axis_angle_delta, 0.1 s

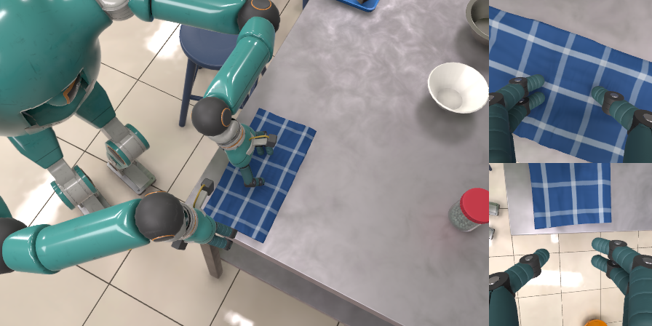R 626 39 851, 4 32 -95, 94 32 15, 50, tips 0 -34 146, 12 33 147, -12 33 147. L 582 229 784, 31 29 -90, 60 -80 -5, 55, tips 0 34 145, 12 -38 147, -12 -39 146. Camera 852 -93 1723, -29 29 -91, 70 72 0

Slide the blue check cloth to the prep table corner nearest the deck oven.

right position: -2.3 2.5 -1.6; rotation: -0.99 0.08 0.08 6.4; gripper: 5.0; thumb: 0.0 0.0 0.0; index: 0.0 0.0 0.0; middle: 0.0 0.0 0.0
left position: -0.9 0.7 1.7; rotation: 0.06 0.33 -0.94 2.1; gripper: 1.0; thumb: 0.0 -2.7 -0.8; index: 0.0 2.5 -0.5; middle: 0.0 2.6 -0.5
